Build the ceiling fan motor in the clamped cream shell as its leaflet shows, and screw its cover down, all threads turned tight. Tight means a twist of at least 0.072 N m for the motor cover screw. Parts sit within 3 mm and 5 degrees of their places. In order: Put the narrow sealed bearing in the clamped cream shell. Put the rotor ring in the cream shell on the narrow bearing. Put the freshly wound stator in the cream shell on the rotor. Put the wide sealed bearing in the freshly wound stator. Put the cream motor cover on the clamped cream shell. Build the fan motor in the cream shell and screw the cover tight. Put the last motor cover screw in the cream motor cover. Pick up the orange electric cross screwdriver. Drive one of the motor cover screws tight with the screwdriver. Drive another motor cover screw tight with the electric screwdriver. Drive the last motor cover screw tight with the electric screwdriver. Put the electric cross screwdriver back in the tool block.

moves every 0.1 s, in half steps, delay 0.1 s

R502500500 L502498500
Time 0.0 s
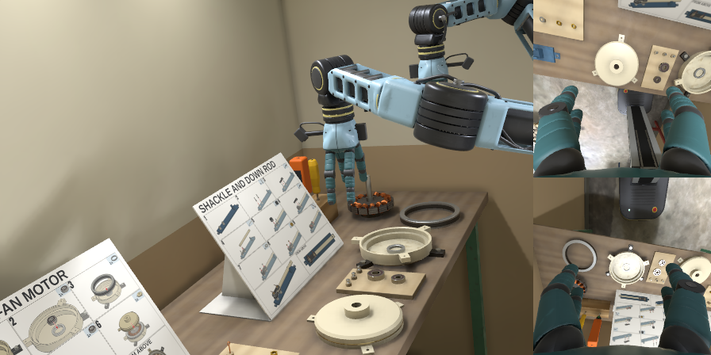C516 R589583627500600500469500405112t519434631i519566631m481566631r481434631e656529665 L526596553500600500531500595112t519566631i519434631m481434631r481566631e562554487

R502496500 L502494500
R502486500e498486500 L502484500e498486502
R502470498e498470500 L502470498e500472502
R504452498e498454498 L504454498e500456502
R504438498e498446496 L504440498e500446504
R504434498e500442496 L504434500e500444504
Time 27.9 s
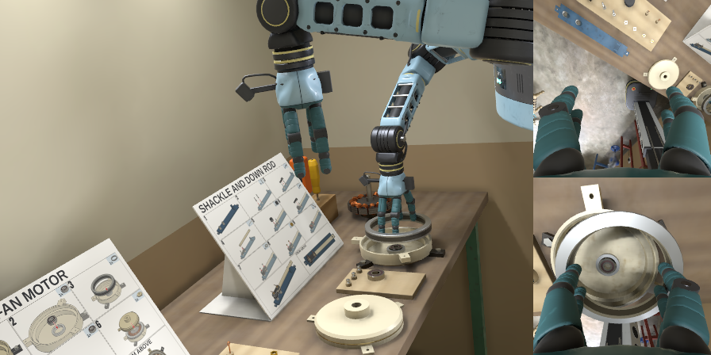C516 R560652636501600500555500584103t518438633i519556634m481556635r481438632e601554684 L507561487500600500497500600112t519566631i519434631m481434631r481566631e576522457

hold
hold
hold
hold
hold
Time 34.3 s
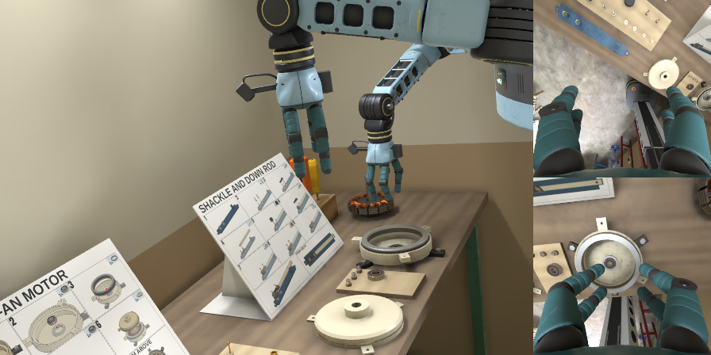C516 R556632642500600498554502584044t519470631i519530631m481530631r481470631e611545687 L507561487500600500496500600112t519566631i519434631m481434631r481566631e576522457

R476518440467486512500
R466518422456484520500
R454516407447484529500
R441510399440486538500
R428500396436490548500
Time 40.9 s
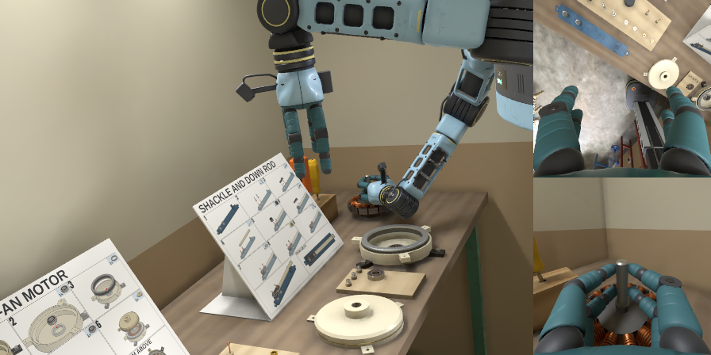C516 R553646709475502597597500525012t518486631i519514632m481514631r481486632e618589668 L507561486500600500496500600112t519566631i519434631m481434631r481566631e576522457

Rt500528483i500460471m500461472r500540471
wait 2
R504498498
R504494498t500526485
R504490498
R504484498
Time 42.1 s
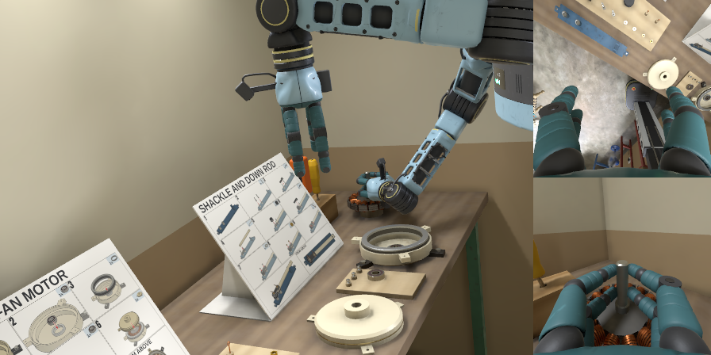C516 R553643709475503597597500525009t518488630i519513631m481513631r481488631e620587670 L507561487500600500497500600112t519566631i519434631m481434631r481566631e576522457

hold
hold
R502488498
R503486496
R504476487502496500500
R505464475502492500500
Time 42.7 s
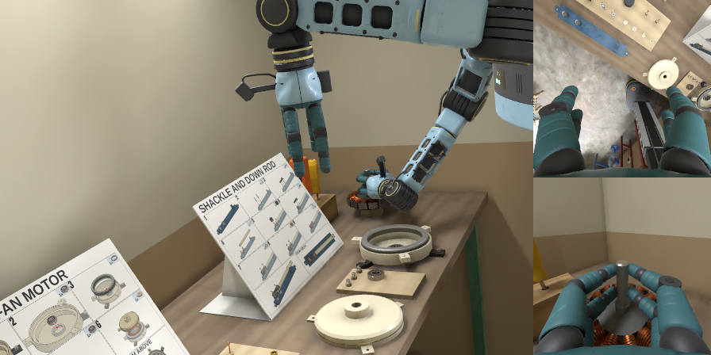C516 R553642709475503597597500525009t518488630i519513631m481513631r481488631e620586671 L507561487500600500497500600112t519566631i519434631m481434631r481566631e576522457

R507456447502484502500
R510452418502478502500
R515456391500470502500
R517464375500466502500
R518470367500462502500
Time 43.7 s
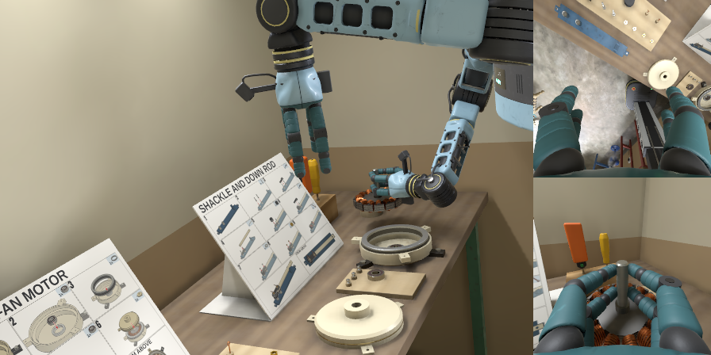C516 R556633669439503579579500561009t518488630i519513631m481513631r481488631e626584673 L507561487500600500496500600112t519566631i519434631m481434631r481566631e576522457

R515494361500460502500
R515496363500460500500
R516498369500462500500
R515500379500464502500
R512502402500470502500
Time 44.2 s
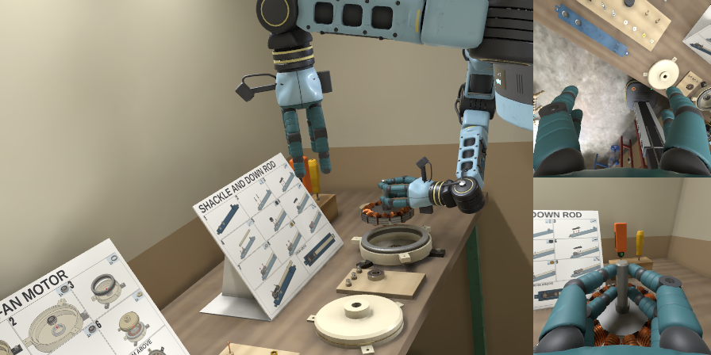C516 R558633643421503561561500579009t518488630i519513631m481513631r481488631e627590667 L507561487500600500496500600112t519566631i519434631m481434631r481566631e576522457

R507502425500478502500
R504500453500486502500
hold
R503494490
hold
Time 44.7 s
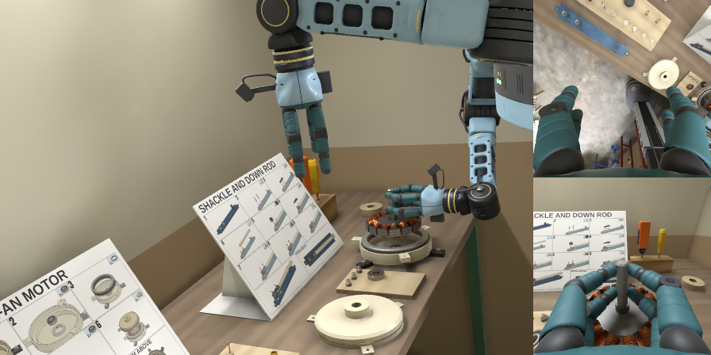C516 R558634631414502551551501586009t518488630i519513631m481513631r481488631e628593664 L507561487500600500496500600112t519566631i519434631m481434631r481566631e576522457

hold
hold
hold
R504492498
hold
hold
R504492498
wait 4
R502508498
R502522498502500500500
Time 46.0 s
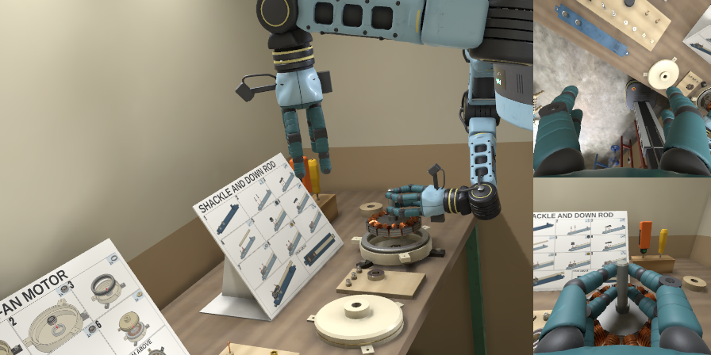C516 R558634631414502550550501586009t518488630i519513631m481513631r481488631e628593664 L507561487500600500496500600112t519566631i519434631m481434631r481566631e576522457

R501532496
R502532498
R502526498
R502522498
R504518498
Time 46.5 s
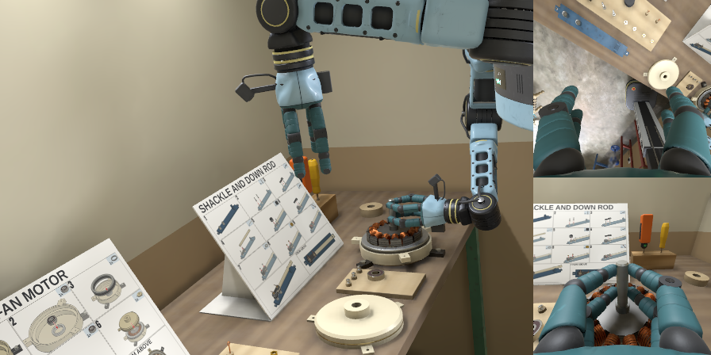C516 R558641631414502550550500587009t518488630i519513631m481513631r481488631e628595661 L507561487500600500496500600112t519566631i519434631m481434631r481566631e576522457

R504518498
R504516498
R504516498
hold
hold
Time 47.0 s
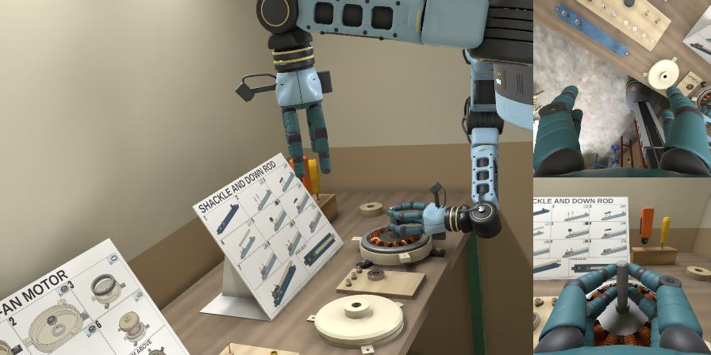C516 R558646631414502550550500587009t518488630i519513631m481513631r481488631e628597659 L507561487500600500496500600112t519566631i519434631m481434631r481566631e576522457

hold
hold
hold
R502502500498500498500t500514494i500478489m500478489r500522489
Rt499500500i500501500m500499500r500499500
Rt500498500i500502500m500502500r500498500
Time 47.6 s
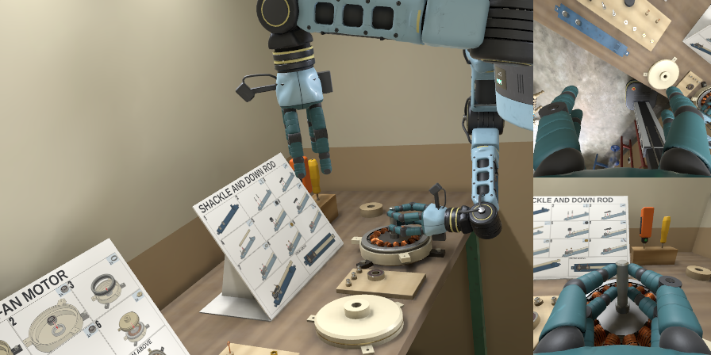C516 R558646631414502550550500586010t518487630i519514631m481514631r481487631e627597659 L507561487500600500496500600112t519566631i519434631m481434631r481566631e576522457

R504502500500500500500t500496500i500504500m500504500r500496500
Rt500492500i500508500m500507500r500491500
Rt500491500i500508499m500508499
Rt500494501i500505500m500505500r500494500
hold
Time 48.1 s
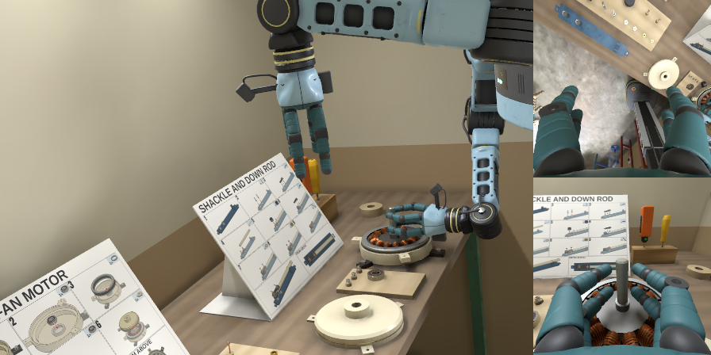C516 R558647631414503550550500586028t518478631i519522631m481521631r481479631e627597658 L507561486500600500496500600112t519566631i519434631m481434631r481566631e576522457

hold
Rt500501500
hold
hold
hold
hold
R500500502
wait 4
R506494499495500491500t500494500i500505500m500505500r500495500
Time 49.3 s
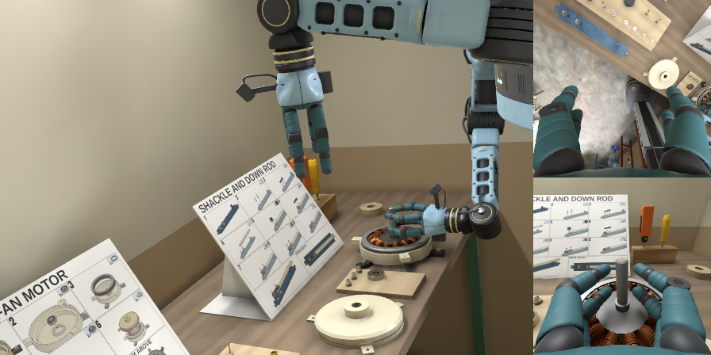C516 R558647631414503550550500586029t518478631i519523631m481523631r481477631e627597658 L507561486500600500496500600112t519566631i519434631m481434631r481566631e576522457

R509488495490500481500
R517478490479502464500
R520470485471504449500
R524464479462510434500
R521460471452516425500
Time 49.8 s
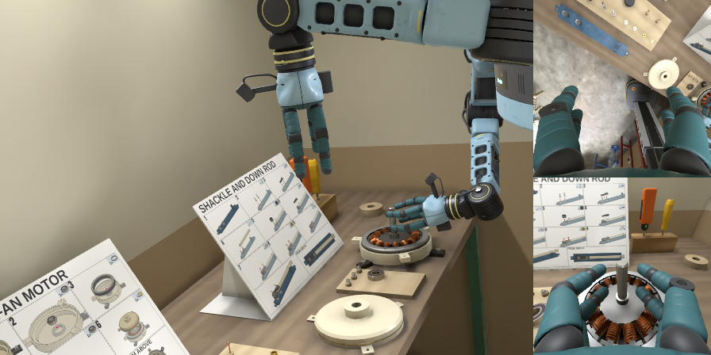C516 R560644629417526550552500586040t518472631i519528631m481527631r481472631e629593663 L507561486500600500496500600112t519566631i519434631m481434631r481566631e576522457

R513460462446526424500
R506462455442534427500e474514489
R498470452441546433500e446532471
R490476451442558441500e419534462
R480484452444570453500e402530460
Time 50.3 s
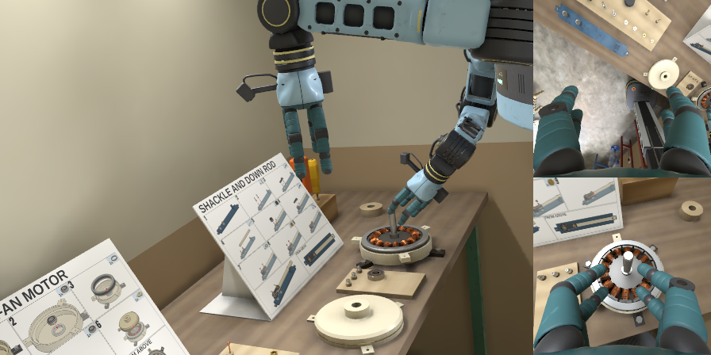C516 R563639622454577544570501572040t518472631i519528631m481528631r481472631e626592666 L507561486500600500496500600112t519566631i519434631m481434631r481566631e576522457

R474488453447580462500e401520462
R468494456452588472500e407510469
R466498458455594481500e418500476
R465504460462598489500e428492485
R463508464467602496500e437484494
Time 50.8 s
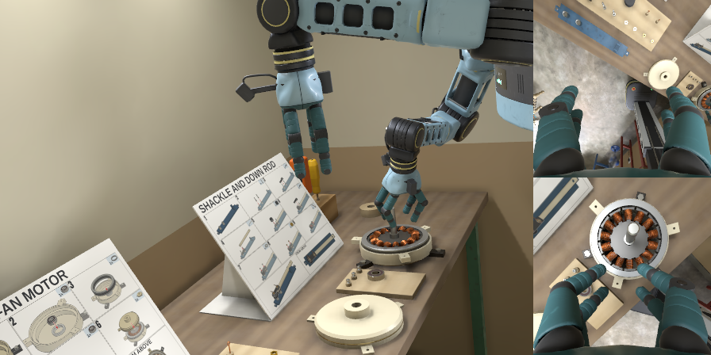C516 R558638612493596526597501524040t518472631i519528631m481528631r481472631e608595659 L507561486500600500497500600112t519566631i519434631m481434631r481566631e576522457

R461512465472604500500e447484497
R462514467476604503500e468498486
R464516468481606506500
R466518470485606508500
R466520472487604508500
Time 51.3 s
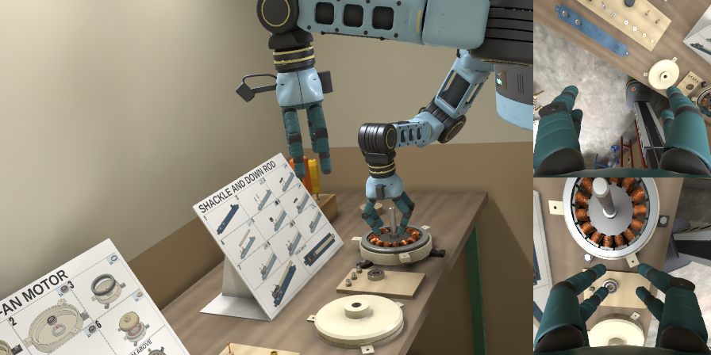C516 R551641605504599509589500455040t518472631i519528631m481528631r481472631e599594657 L507561486500600500496500600112t519566631i519434631m481434631r481566631e576522457

R468522472491604509500
R468524472493604509500
R468526474497604508500e513534440
R470530473497604506500e514532436
R473534475499602506500e514530434
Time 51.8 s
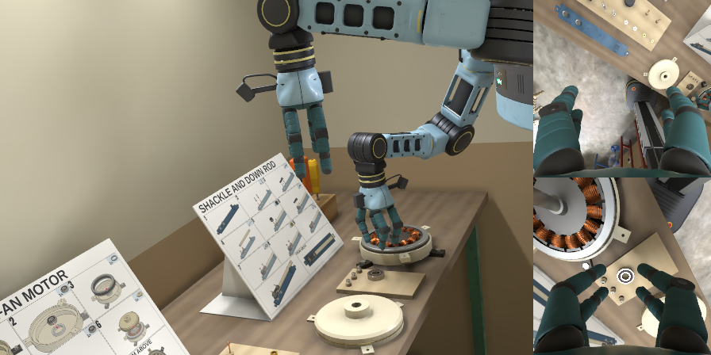C516 R544645599503600501537500407040t518472631i519528631m481528631r481472631e601601647 L507561486500600500496500600112t519566631i519434631m481434631r481566631e576522457

R475536479500594504500
R480538482500582504500
R486538486500560504500
R491536491500542504500
R498526496500522502500
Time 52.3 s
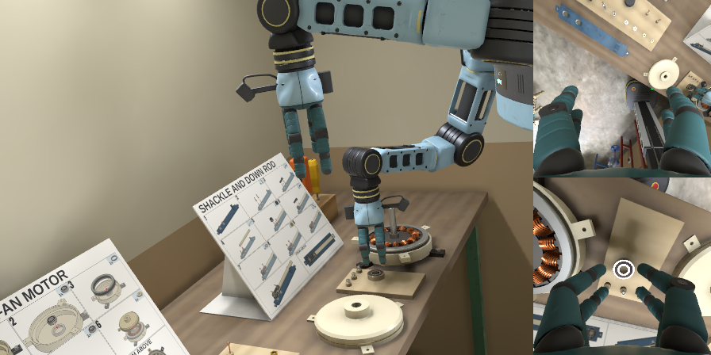C516 R539653595501600500481500402040t518472631i519528631m481528631r481472631e603605636 L507561486500600500496500600112t519566631i519434631m481434631r481566631e576522457

hold
hold
hold
hold
hold
R500498500e476484531
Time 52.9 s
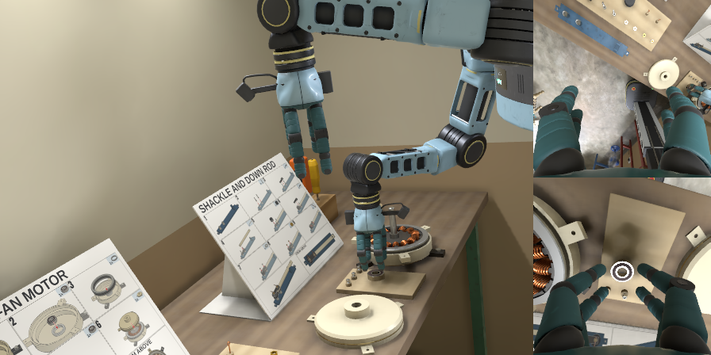C516 R538655595500600500474500403040t518472631i519528631m481528631r481472631e604606634 L507561486500600500496500600112t519566631i519434631m481434631r481566631e576522457

Re453466562
R500498500e434448583
Re424436586
Re421426578
Re422418568
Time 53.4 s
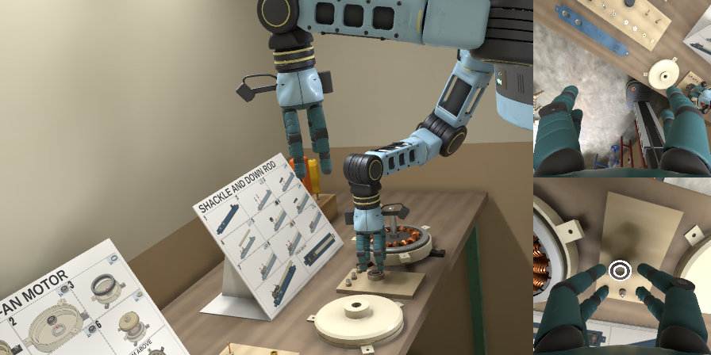C516 R538655594499600501474500403040t518472631i519528631m481528631r481472631e593597648 L507561486500600500496500600112t519566631i519434631m481434631r481566631e576522457

Re422414554
R505498505e425412544
Re427410531
Re430408521
Re431406509
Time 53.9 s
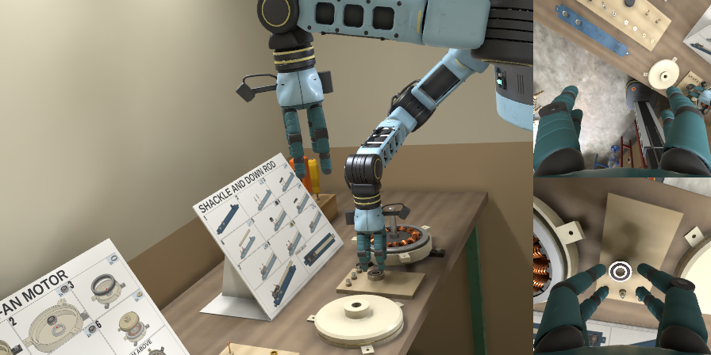C516 R538655594499600500474500403040t518472631i519528631m481528631r481472631e581584656 L507561486500600500496500600112t519566631i519434631m481434631r481566631e576522457

R502500504e433408498
R501498506e451428494
Re471456494
hold
hold
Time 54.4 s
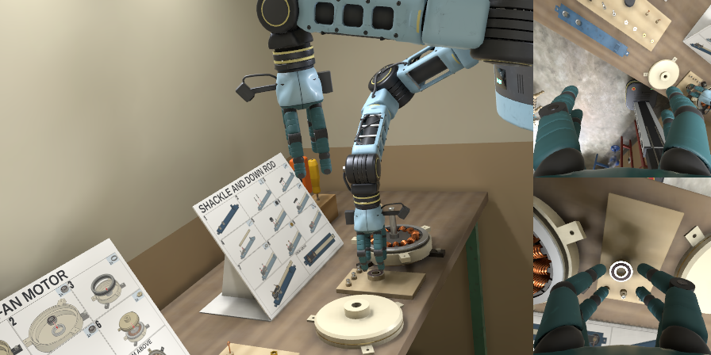C516 R538655595500600500474500403040t518472631i519528631m481528631r481472631e570568657 L507561486500600500497500600112t519566631i519434631m481434631r481566631e576522457

hold
hold
hold
R502500500
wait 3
R502510502t500503500i500498500m500498500r500502500
R504520501t500505499i500492498m500493499r500508498
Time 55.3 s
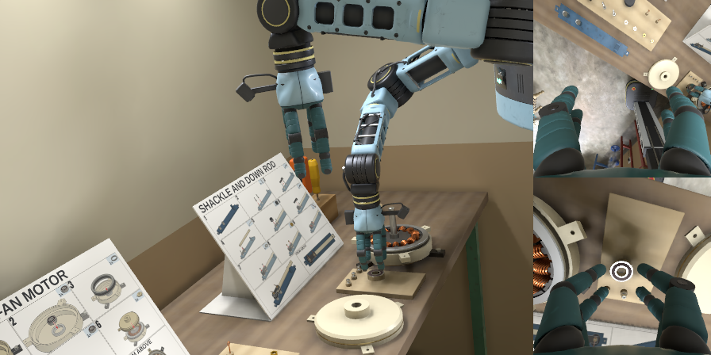C516 R538655595500600500474500403040t518472631i519528631m481528631r481472631e570567656 L507561486500600500497500600112t519566631i519434631m481434631r481566631e576522457

R504532501t500501500i500498500m500499500r500502500
R504538501t500501500m500499500
R502536502
R502528502m500501500
R502516502
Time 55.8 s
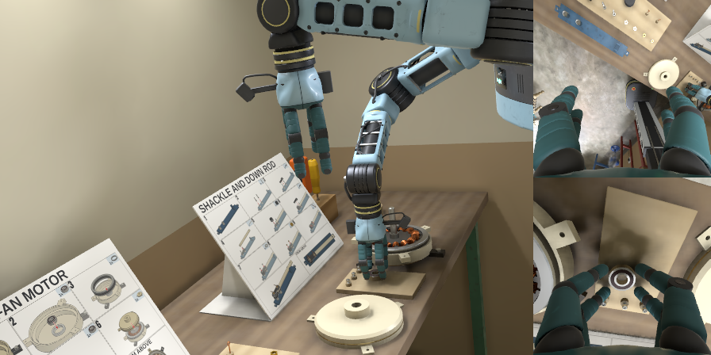C516 R538662595500600500474500403034t518475631i519525631m481525631r481475631e570570655 L507561486500600500496500600112t519566631i519434631m481434631r481566631e576522457

hold
hold
hold
Rt500505500i500494500m500495500r500505500
hold
Rt500505500
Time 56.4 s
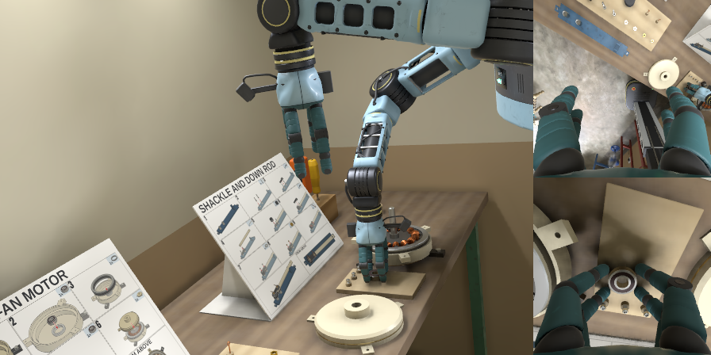C516 R539663595500600500474500403031t518477631i519524631m481524631r481476631e570571654 L507561486500600500496500600112t519566631i519434631m481434631r481566631e576522457

Rt500505500i500494500m500495500r500506500
Rt500505500m500495500r500506500
hold
Rt500502499i500495498m500496499r500505498
Rt500505497i500490496m500491496r500510496
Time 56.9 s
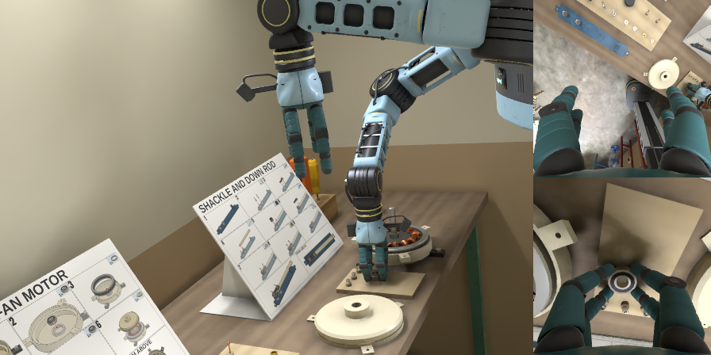C516 R539663595500600500474500403021t518482632i519519632m481520632r481480632e570571654 L507561486500600500496500600112t519566631i519434631m481434631r481566631e576522457

R500502500t500508497i500486495m500486495r500513495
Rt500508497m500487495
Ri500488496m500488496
hold
Ri500489496
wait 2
R502482504
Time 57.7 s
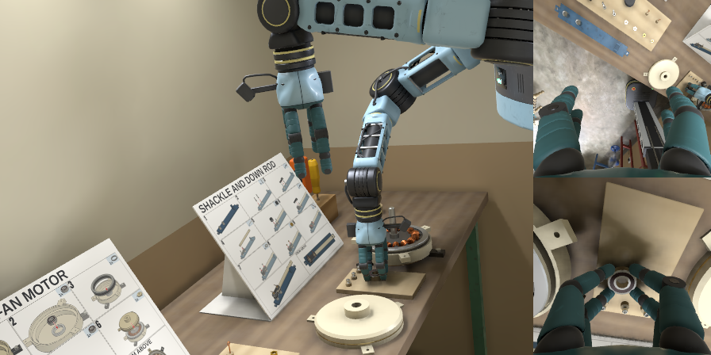C516 R538663595500600500474500403017t519483630i519517631m481518630r481482631e570571654 L507561486500600500496500600112t519566631i519434631m481434631r481566631e576522457

R507464509
R513442527
R524428545
R534418564
R540410580
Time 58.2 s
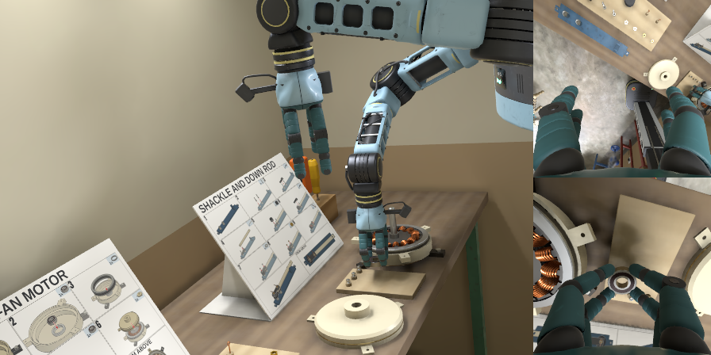C516 R540654599500600500474500403017t519483630i519517631m481518630r481482631e572567659 L507561486500600500496500600112t519566631i519434631m481434631r481566631e576522457

R545408589
R546410593
R548416591
R545424587
R543446583
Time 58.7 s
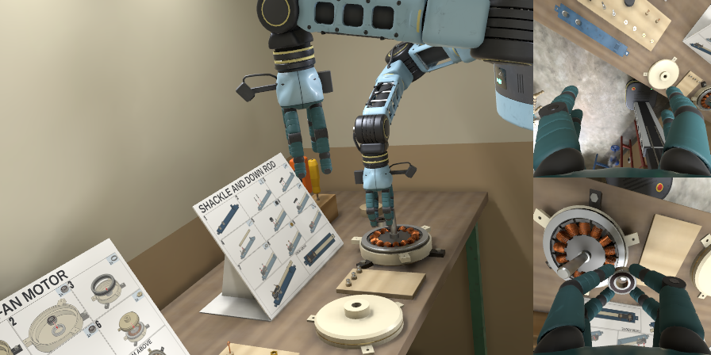C516 R549637616499600499474499403017t519483630i519517631m481518630r481482631e586556676 L507561487500600500496500600112t519566631i519434631m481434631r481566631e576522457

R540468580
R537488570
R529500557
R519502536
R510502519
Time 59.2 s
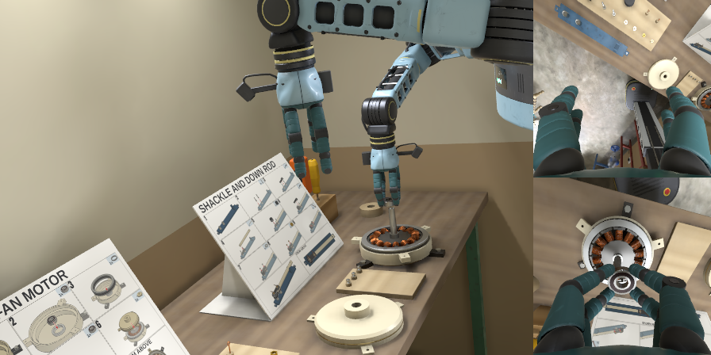C516 R556632630500600499474499403017t519483630i519517631m481518630r481482631e601549685 L507561487500600500496500600112t519566631i519434631m481434631r481566631e576522457

hold
hold
hold
hold
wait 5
R502508498
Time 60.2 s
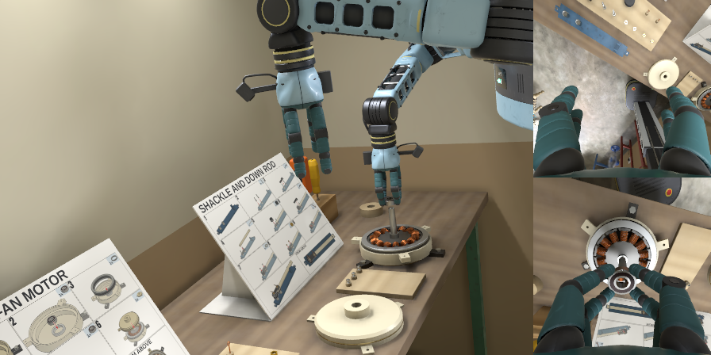C516 R557632632500600500474500403017t519483630i519517631m481518630r481482631e604548685 L507561487500600500496500600112t519566631i519434631m481434631r481566631e576522457

R504516498
R504520498
R504520498498500500500
R502518500
R502518500
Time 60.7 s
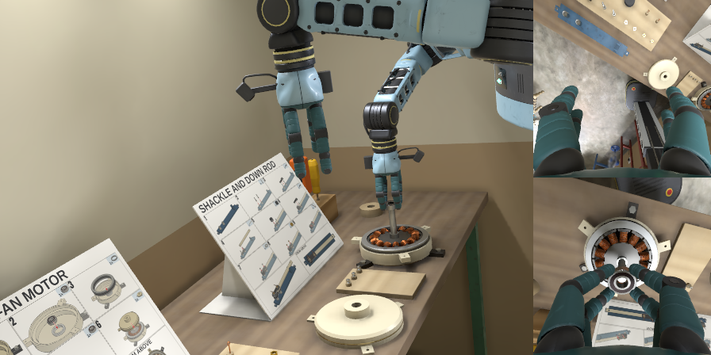C516 R557635632500600499474500403017t519483630i519517631m481518630r481482631e603549685 L507561487500600500496500600112t519566631i519434631m481434631r481566631e576522457

R502524500
R502534500
R502546500
R502552500
R502556500e474518487
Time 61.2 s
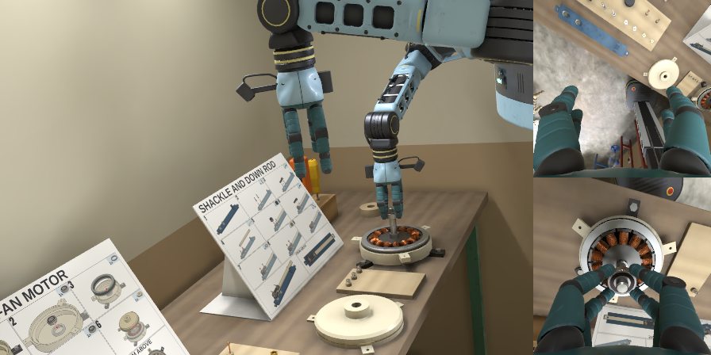C516 R557642632500600499474499403017t519483630i519517631m481518630r481482631e601551684 L507561487500600500496500600112t519566631i519434631m481434631r481566631e576522457

R502554500e474516487
R502546500
R502534500
R504520500
hold
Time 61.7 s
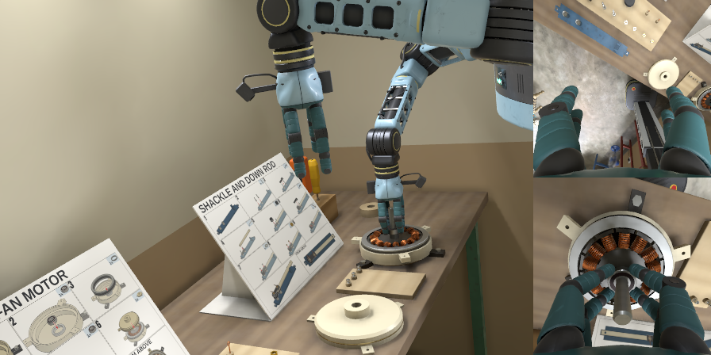C516 R557652632500600499474499403017t519483630i519517631m481518630r481482631e597554682 L507561487500600500497500600112t519566631i519434631m481434631r481566631e576522457

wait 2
Rt500503499i501494498m501494498r501506498
Rt500499500i500501500m500499500r500499500
Rt500498500i500502500m500502500r500498500
Rt500496500i500504500m500504500r500496500
Rt500496500i500504500m500505500r500496500
hold
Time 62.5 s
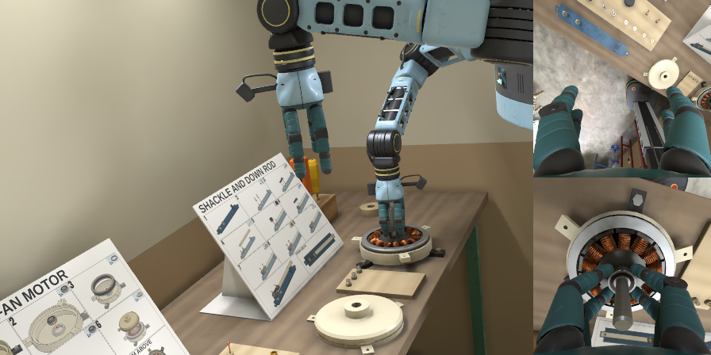C516 R557652632500600499474499403022t519481630i519519631m481520631r481479631e597555682 L507561487500600500496500600112t519566631i519434631m481434631r481566631e576522457

Rt500498500i500503500m500502500
Rt500498500i500503500
Rr500499500
Rm500501500
hold
Rt500499500
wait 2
R502476500t500487500i500513500m500513500r500487500
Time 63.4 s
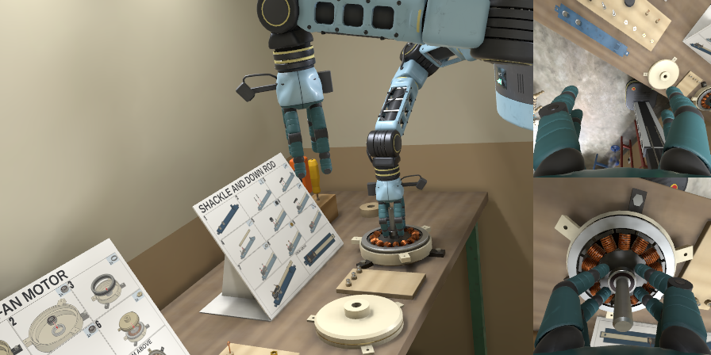C516 R557652632500600499474499403032t519476630i519524631m481524631r481476631e596555682 L507561487500600500496500600112t519566631i519434631m481434631r481566631e576522457

R502452500t500486500i500514500m500514500r500486500
R500416500
R502392498t500495500m500506500
R499394494
R496412484
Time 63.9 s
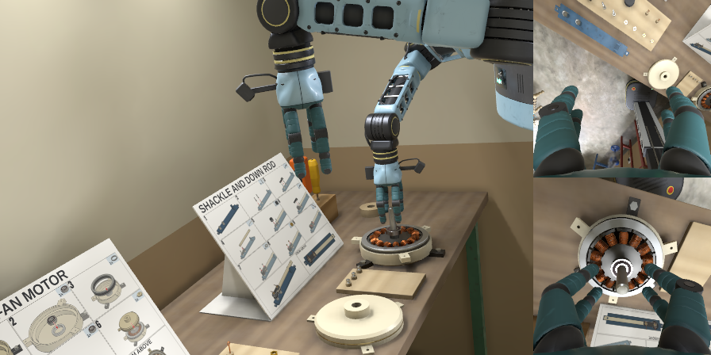C516 R557640632500600499474499404059t519462631i519537631m481537631r481463631e600551684 L507561487500600500497500600112t519566631i519434631m481434631r481566631e576522457

R487444461502504498500
R476470437502506498500
R461496402500510500500
R450512375500512500500e379538433
R444526358500512500500e368544410
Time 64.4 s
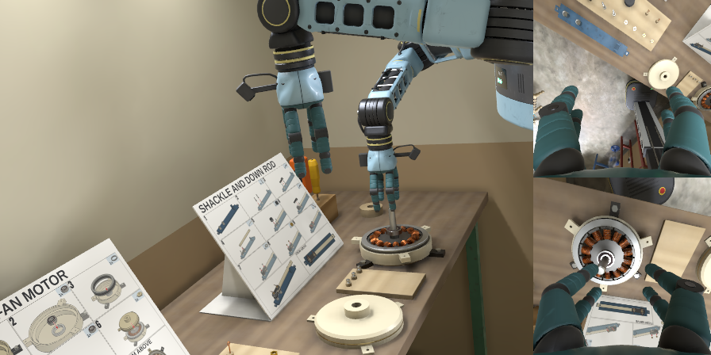C516 R552631621500600500470500404060t519462631i519538631m481538631r481462631e595551682 L507561487500600500496500600112t519566631i519434631m481434631r481566631e576522457

R443532350500512500500e371546391
R442536346500514502500e384548378
R442538344498514502500e398546366
R442538344498514502500
R442538344498514502500
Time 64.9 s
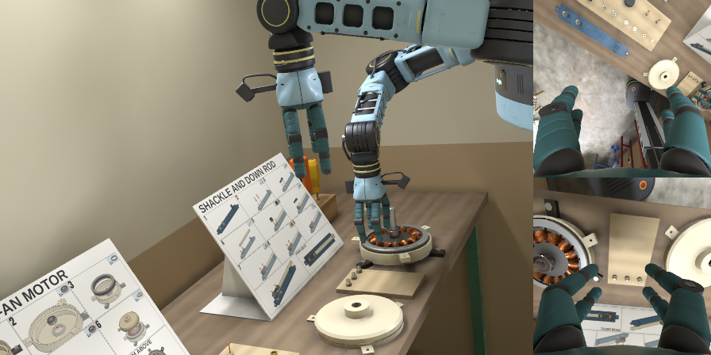C516 R540638592501600500462501408060t519462631i519538631m481538631r481462631e570560661 L507561486500600500496500600112t519566631i519434631m481434631r481566631e576522457

R440538344498514502500
R440538346499514504500
R443538352499512504500
R448536361499512504500
R460528388498510502500
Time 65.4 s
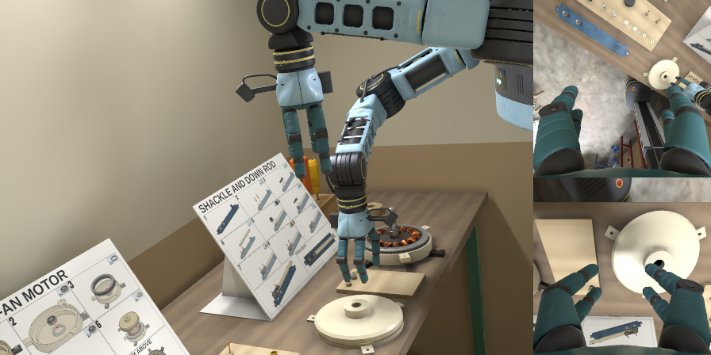C516 R527646561501600501453501412060t519462631i519538631m481538631r481462631e559568630 L507561486500600500496500600112t519566631i519434631m481434631r481566631e576522457

R471520417
R482510454
R491506479499502504500
R498502496
hold
